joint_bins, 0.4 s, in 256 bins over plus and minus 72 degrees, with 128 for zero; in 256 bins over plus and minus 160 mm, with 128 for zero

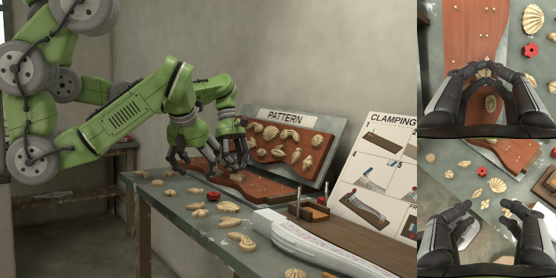R joints 25 -44 37 134 86 -139 93, 337 -176 140, 43 37 -83, 65 -76 0, 50, tips 18 -33 147, 18 32 147, -18 32 147, -18 -32 147. L joints -12 8 59 34 61 -118 56, 568 1 74, 0 -36 -93, -100 -1 1, 0, tips 19 5 147, 18 -5 147, -18 -6 147, -18 5 147. Torso joints 749. Base. Camera -114 -1001 371, 49 85 -17, 87 -50 2

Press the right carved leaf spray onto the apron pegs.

138 131 139 116 133 119 132 100 128 128 128 128 128 128 128 128 128 128 128 128 128 128 128 128 128 128 128 1 128 135 131 128 118 133 128 118 133 128 138 134 128 128 128 128
